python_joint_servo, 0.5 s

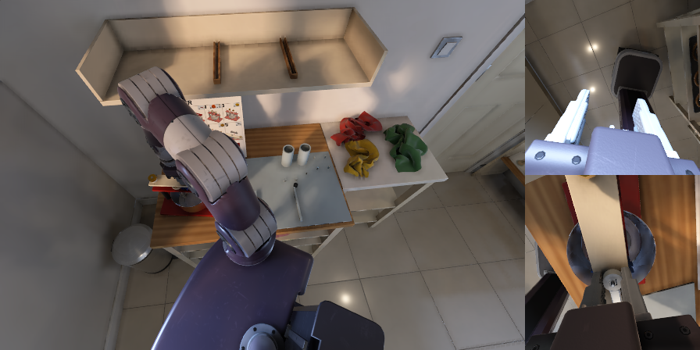R joints 22 26 37 90 -1 27 -44, 410 -335 191, 0 0 -100, 37 -93 0, 24. L joints 17 -16 40 128 0 27 -17, 261 249 293, 0 0 -100, 0 -100 0, 60. Torso joints 835. Base. Head -67 58. Camera -31 -64 896, 21 -49 -85, -92 -40 0
right.servo_j([0.392, 0.453, 0.648, 1.577, -0.011, 0.466, -0.762])
right.gripper.move(0.024)
left.servo_j([0.297, -0.274, 0.701, 2.239, 0.001, 0.478, -0.298])
left.gripper.move(0.060)
torso.move(0.835)
base.move(0.000, 0.000, 0.000)
head.move(-1.161, 1.013)

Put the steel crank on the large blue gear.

right.servo_j([0.392, 0.450, 0.651, 1.581, -0.013, 0.460, -0.769])
right.gripper.move(0.039)
head.move(-1.159, 1.012)
